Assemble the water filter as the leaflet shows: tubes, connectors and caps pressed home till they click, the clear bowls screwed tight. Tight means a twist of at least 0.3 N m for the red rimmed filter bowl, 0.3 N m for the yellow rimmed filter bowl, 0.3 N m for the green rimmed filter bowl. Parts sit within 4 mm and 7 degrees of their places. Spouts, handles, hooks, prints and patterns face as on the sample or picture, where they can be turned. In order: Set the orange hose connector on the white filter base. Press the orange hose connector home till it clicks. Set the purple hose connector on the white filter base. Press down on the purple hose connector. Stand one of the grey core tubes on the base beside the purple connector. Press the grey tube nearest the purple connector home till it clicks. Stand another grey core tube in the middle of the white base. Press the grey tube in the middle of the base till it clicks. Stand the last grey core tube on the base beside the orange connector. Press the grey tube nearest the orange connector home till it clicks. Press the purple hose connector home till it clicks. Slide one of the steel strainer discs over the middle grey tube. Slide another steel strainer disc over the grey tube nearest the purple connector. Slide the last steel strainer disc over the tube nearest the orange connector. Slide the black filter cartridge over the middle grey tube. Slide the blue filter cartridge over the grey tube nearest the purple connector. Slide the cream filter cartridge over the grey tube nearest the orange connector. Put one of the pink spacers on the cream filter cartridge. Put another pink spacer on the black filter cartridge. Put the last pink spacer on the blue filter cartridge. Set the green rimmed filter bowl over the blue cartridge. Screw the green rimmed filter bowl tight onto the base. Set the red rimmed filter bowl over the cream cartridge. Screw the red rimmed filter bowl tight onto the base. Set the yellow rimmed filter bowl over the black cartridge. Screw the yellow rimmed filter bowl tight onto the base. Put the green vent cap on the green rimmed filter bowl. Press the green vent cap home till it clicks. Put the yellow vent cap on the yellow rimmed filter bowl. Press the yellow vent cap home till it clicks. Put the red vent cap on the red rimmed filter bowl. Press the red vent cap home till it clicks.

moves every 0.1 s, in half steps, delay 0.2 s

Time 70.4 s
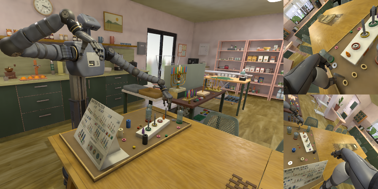C515 R431509462500600500600500496096t515488623i521606624m504606625r487607622l472604602e338498448 L561617581500600500442500582013t515473625i515433625m506457574r490460566l478460559e486551647

L500516500i500504500
Lt500495500i500504500
L500502500t500495500i500504500
Lt500495500i500504500
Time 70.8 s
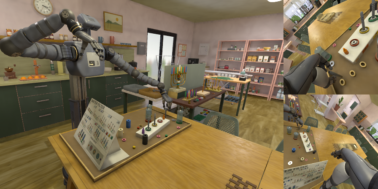C515 R431509462500600500600500496096t515488623i521606624m504606625r487607622l472604602e338498448 L561624581500600500442500582011t515471625i515434625m506457574r490460566l478460559e486553644

Lt500495500i501504500
Lt500495500i501505500
Lt500495500i501505500
Lt500496499i500503499
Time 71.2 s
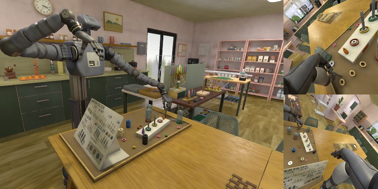C515 R431509462500600500600500496096t515488623i521606624m504606625r487607622l472604602e338498448 L561625581500600500442500582002t515465625i516440625m506457574r490460566l478460559e486554643

L500498500t501492497i501508497m500500498r500500498l501500499
L500488500t501487495i502512495m500500497r500500497l501500497
L500472500
L499452498t501486495i502513495m500500497r500500497
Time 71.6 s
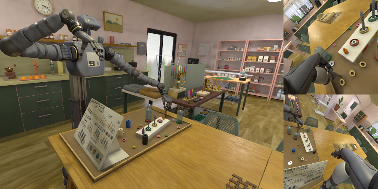C515 R431509462500600500600500496096t515488623i521606624m504606625r487607622l472604602e338498448 L561625581500600500442500582000t515463625i516441626m506457574r490460566l478460559e486554643

L496438495m500500497r500500497l500500498
L487434477m500500497l500500498
L479436454m500500497r500500497l500500498
L469446433i502512496m500500497l500499498
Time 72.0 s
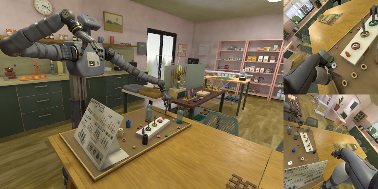C515 R431509462500600500600500496096t515488623i521606624m504606625r487607622l472604602e338498448 L561618581500600500442500582000t515462624i516442625m506456571r490460562l479460556e486551647

L464454418m500500497r500499497l500499498
L457460411e514496469
L460462413500502500500i502513496m500500497l500499498
L462470420t502488496r499499499
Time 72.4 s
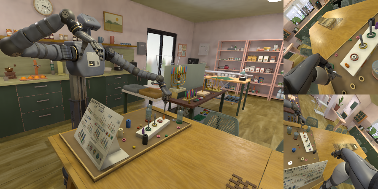C515 R431509462500600500600500496096t515488623i521606624m504606625r487607622l472604602e338498448 L555604568500600500442500582000t515462624i516441625m506456566r490460559l479460553e488549646

L464482426
L470502436i501513495m500499499r500499499
L476522451
L483538466
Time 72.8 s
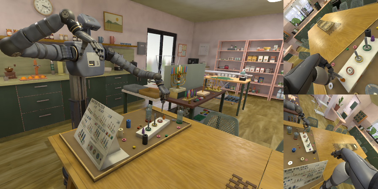C515 R431509462500600500600500496096t515488623i521606624m504606625r487607622l472604602e338498448 L547598550500600500443500582000t515462624i517442626m506456564r490459557l478459551e491549637

L488546479r499499499
L494546489
L499538496
L499524498
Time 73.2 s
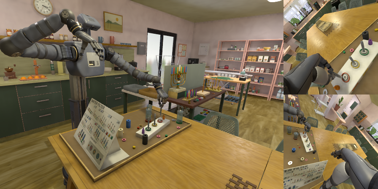C515 R431509462500600500600500496096t515488623i521606624m504606625r487607622l472604602e338498448 L543603542500600500443500582000t515462624i516442625m506455563r490458556l478459551e489553631

L500514500
L500506500
hold
L498500501
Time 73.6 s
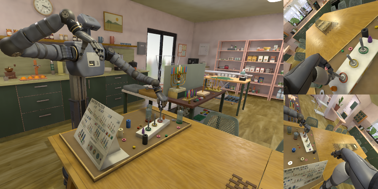C515 R431509462500600500600500496096t515488623i521606624m504606625r487607622l472604602e338498448 L543610541500600500443500582000t515462624i516442625m506455563r489458556l478458551e488555629

hold
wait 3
L501502502497500499500
L499506503495498498500
L497508503492498496500
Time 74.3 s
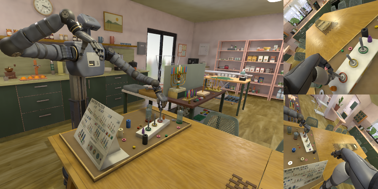C515 R431509462500600500600500496096t515488623i521606624m504606625r487607622l472604602e338498448 L542611541500600500443500582000t515462624i516442625m506455563r489458556l478458551e488555629

L499506503492500496500
L499508504
L499510503
L500510500
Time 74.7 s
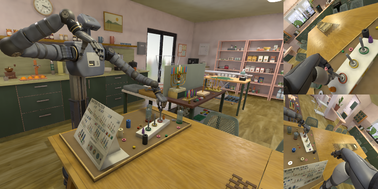C515 R431509462500600500600500496096t515488623i521606624m504606625r487607622l472604602e338498448 L542612542502600495443505582000t515462624i516442625m506455563r489458556l478458551e486556631

L500510500
L500512500
L500514500
hold
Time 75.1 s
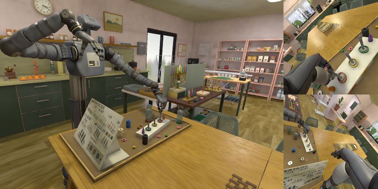C515 R431509462500600500600500496096t515488623i521606624m504606625r487607622l472604602e338498448 L542614542502600495443505582000t515462624i516442625m506455563r489458556l478458551e486557631

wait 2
Lt501494498i501507498
Lt500501500i500501500
Lt500501500i500498500
Lt500502500i500497500
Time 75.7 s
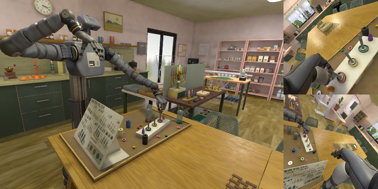C515 R431509462500600500600500496096t515488623i521606624m504606625r487607622l472604602e338498448 L542616542502600495443505582000t515463624i516442625m506455563r489458556l478458551e486558631

Lt500503500i499496500
Lt500508500i499494500m500500502r500501502l500501501
Lt500507500i499496500m500500504r501503503l501503503
Lm500501504r500501506l501502505
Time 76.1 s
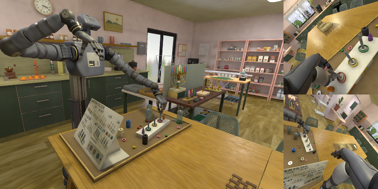C515 R431509462500600500600500496096t515488623i521606624m504606625r487607622l472604602e338498448 L542616542502600495443505582004t515466625i515438626m506455563r489458556l478459551e486558631

Lm500501507r500501504
Lm500500504r500500503
L500494500m500499504r500500502l500500502
L500482500m500500502r500500502
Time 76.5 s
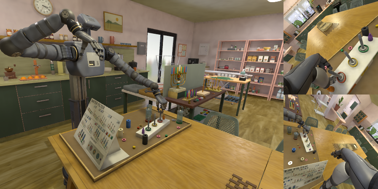C515 R431509462500600500600500496096t515488623i521606624m504606625r487607622l472604602e338498448 L542616542502600495443505582011t515472624i515434626m507457569r490460562l479461556e486558631

L501466497503500501500m500500502r500500502l500500502
L503452497505500502500m500500502r500500502
L509458488505500502500r500500502l501500502
L519482476505500502500m500500502r500500502
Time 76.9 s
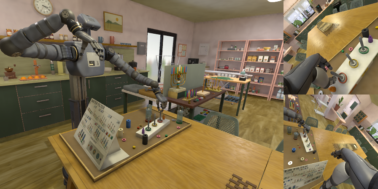C515 R431509462500600500600500496096t515488623i521606624m504606625r487607622l472604602e338498448 L542611541502600496443504582012t515472624i515434626m507456572r490460564l478461558e486557631

L516506475505500502500
L508520486
L498526501
L495528508
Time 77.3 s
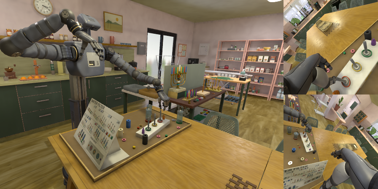C515 R431509462500600500600500496096t515488623i521606624m504606625r487607622l472604602e338498448 L545608538500600500443500582012t515472624i515434626m507456574r490460566l479461559e489554625

L494536513
L494544513
L495546510t501505502
Lt502505502
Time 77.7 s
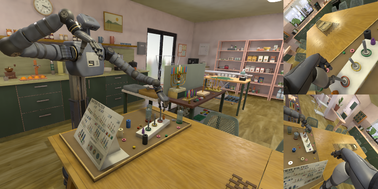C515 R430508462500600500600500496096t515488623i521606624m504606625r487607622l472604602e338498448 L544610538501600499443501582009t514469623i515434626m507456574r490460566l479461559e489554625

Lt503506502
hold
Lt504508503
L500536506
L498524507t504509503
L498502505t504509503
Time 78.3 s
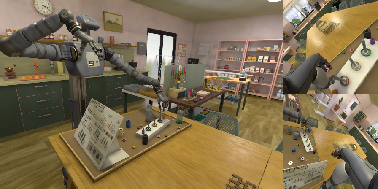C515 R430508462500600500600500496096t515488623i521606624m504606625r487607622l472604602e338498448 L544610538501600499443501582009t513469623i515434626m507456574r490460566l479461559e488555625

L497476503t504510503
L484458487t504513502i500497500e508486505
L464458460497502499500t499502499
L445476437500506500500t497498498
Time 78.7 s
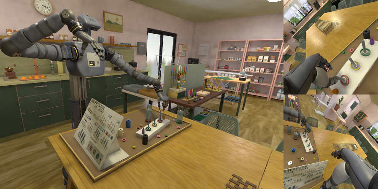C515 R432509461499600500600501496096t515488623i521606624m504606625r487607622l472604602e338498448 L544607538500600500443499582017t517477626i515434626m507456574r490460566l479461559e489554626

L438488423500508500500t497495498
L438494418500506500500
L436498419500506500500
L435496421500506500500
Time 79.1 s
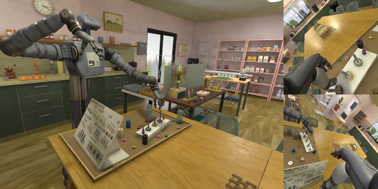C515 R431509462500600500600500496096t515488623i521606624m504606625r487607622l472604602e338498448 L533602525500600500446500584017t515476625i515432626m507456574r490460566l479461559e489554620

L435494421500506500500
L438500423500506500500
L442508428500506500500e483500442
L450522439500506500500
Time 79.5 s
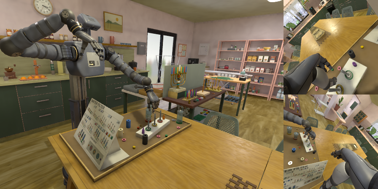C515 R431509462500600500600500496096t515488623i521606624m504606625r487607622l472604602e338498448 L519601508500600500450500586017t515475624i515432626m507456574r490460566l479461559e486556608

L461536450
L470548464500502500500
L478554476498502501500
L486552486
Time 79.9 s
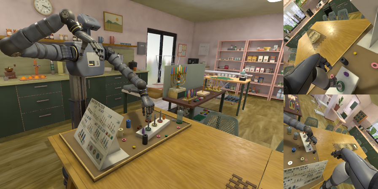C515 R431509461500600500600500496096t515488623i521606624m504606625r487607622l472604602e338498448 L509607495500600501453499588017t515475624i515432626m507456574r490460566l479461559e481557596

L494544494
L499532498
L500520500
L500510500
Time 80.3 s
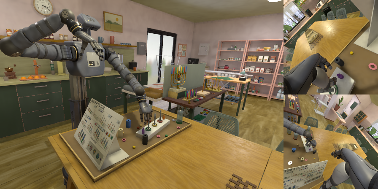C515 R431509462500600500600500496096t515488623i521606624m504606625r487607622l472604602e338498448 L507616492499600500453500588017t515475624i515432626m507456574r490460566l479461559e477559591

hold
hold
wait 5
L502504495502502499500t500499500
L506508487
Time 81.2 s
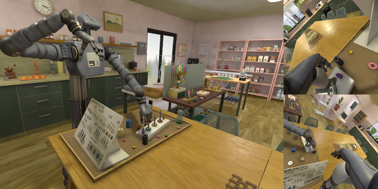C515 R431509462500600500600500496096t515488623i521606624m504606625r487607622l472604602e338498448 L507619492500600500453500588017t515475624i515432626m507456574r490460566l479461559e476560591

L511510477
L512512474499500498500
L509516484
L503522497
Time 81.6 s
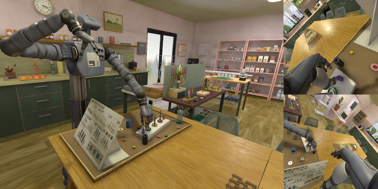C515 R431509462500600500600500496096t515488623i521606624m504606625r487607622l472604602e338498448 L509621489500600501454499589016t515475624i515432626m507456574r490460566l479461559e475558587

L499524504
L498524507
L498530511
L498540513
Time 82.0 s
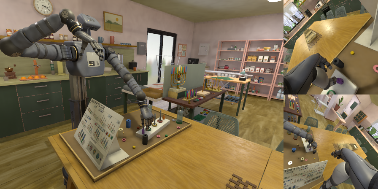C515 R431508462500600500600500496096t515488623i521606624m504606625r487607622l472604602e338498448 L509624487501600500454500589015t515474624i515432626m507456574r490460566l479461559e473557583

L500548513t499503501
L501554515
Lt499506503
Lt500507503
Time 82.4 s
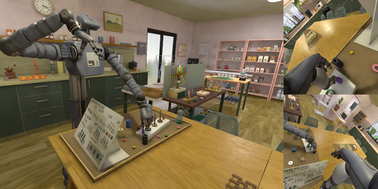C515 R430508462500600499600500496096t515488623i521606624m504606625r487607622l472604602e338498448 L508624488501600499454501589012t515471623i515432626m507456574r490460566l479461559e473557582

hold
Lt500510503
Lt500511503
L503542514
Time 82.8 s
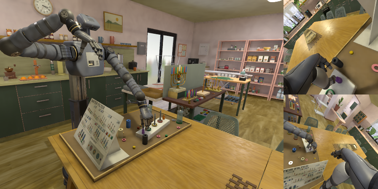C515 R430508463500600499600500496096t515488623i521606624m504606625r487607622l472604602e338498448 L508624488500600499454501589011t515470623i515432626m507456574r490460566l479461559e472557582

L504528516t500512504
L503508514t500513504
L502488510t501514503
L499476509
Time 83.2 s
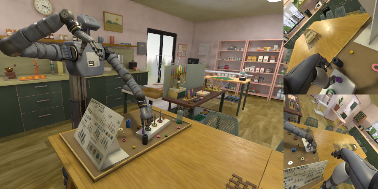C515 R430509462500600500600500496096t515488623i521606624m504606625r487607622l472604602e338498448 L508624488500600500454500589011t515470624i515432626m507456574r490460566l479461559e473558583

L498464501t500498499e516492513
L499480503t500493498
Lt500492498
hold
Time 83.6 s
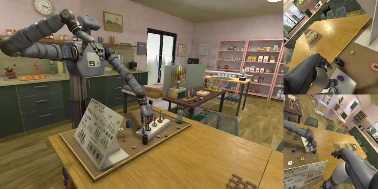C515 R431508462500600500600500496096t515488623i521606624m504606625r487607622l472604602e339498448 L509619490501600500454500589022t515481626i515432626m507456574r490460566l479461559e475558587

hold
hold
Lt499504501i499495501
Lt499515502i499483502
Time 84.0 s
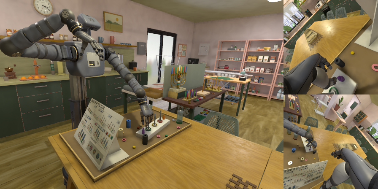C515 R431509461500600500600500496096t515488623i521606624m504606625r487607622l472604602e338498448 L509620490501600501454500589016t516475625i515432626m507456574r490460566l479461559e476558587

Lt499528501i500471500
Lt500532498i501469497
L500500500t500524496
Lt501512497
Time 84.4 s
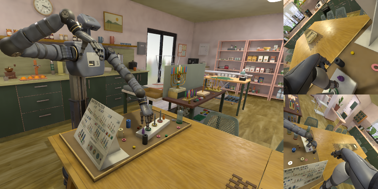C515 R431509462500600500600500496096t515488623i521606624m504606625r487607622l472604602e338498448 L508619490501600500454500589047t514495627i514409627m507456574r490460566l479461559e476558587

hold
hold
L501488502t500492501i500503501
L501474504t500485501i500511502
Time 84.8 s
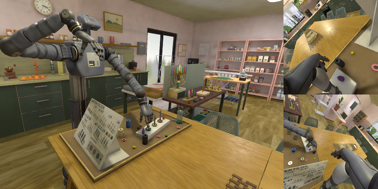C515 R431509462500600500600500496096t515488623i521606624m504606625r487607622l472604602e338498448 L508619490501600500454500589072t515512623i515395624m507456574r490460566l479461559e476558587

L501458515t500485499
L498452530t500489495i500513498
L499456560t500489488i500510493
L497462584t500489484i500511487
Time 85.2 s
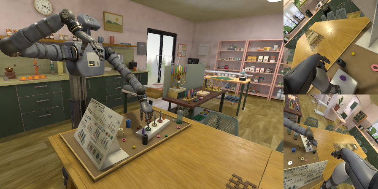C515 R431509461500600500600500496096t515488623i521606624m504606625r487607622l472604602e338498448 L509613492501600500454500589051t515497624i515405626m507456574r490460566l479461559e478557590

L498466599t500495491i501511484
L497470603t500495493i500503493
L498472605i500503494
L498472605t500497499i500501501
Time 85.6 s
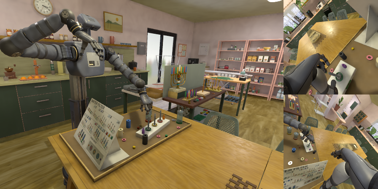C515 R431509462500600500600500496096t515488623i521606624m504606625r487607622l472604602e338498448 L508605509501600500454501589032t516486610i516421611m507456574r490460566l479461559e483560608

L496472606t500493499i501508498m500500497r500500498l500500498e511480605
L496470606t500500499i500501498m499500500r500499500l500500501
L498470605r500500501l500500501
L498472605i500497499r500500501l500500501
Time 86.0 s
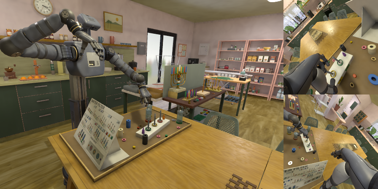C515 R431509462500600500600500496096t515488623i521606624m504606625r487607622l472604602e338498448 L507598532501600500454501589025t516480607i516425609m507456573r490460565l479461559e485559630

L498472605
L497472601
L497474591
L498478577
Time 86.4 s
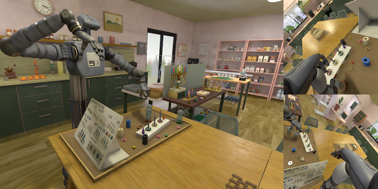C515 R431509462500600500600500496096t515488623i521606624m504606625r487607622l472604602e338498448 L506592554501600500454500589028t516483606i516423607m506456574r490460566l479461560e484551652

L499484556
L499490537
L501494519
hold
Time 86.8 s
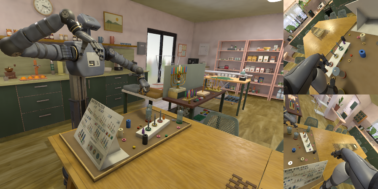C515 R431509462500600500600500496096t515488623i521606624m504606625r487607622l472604602e338498448 L506588569501600500454500589028t516483606i516423607m506456574r490460566l479461560e480541669

hold
hold
B500500497
B502500488
B504500474
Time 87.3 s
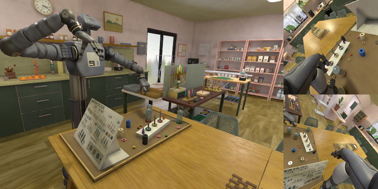C515 R431509462500600500600500496096t515488623i521606624m504606625r487607622l472604602e338498448 L506587570501600500454500589028t516483606i516423607m506456574r490460566l479461560e480538671

R499500496 L499500496 B506500461
B508500449
L498500494 B509500439
R497500499 L499500496500502500500 B510499431
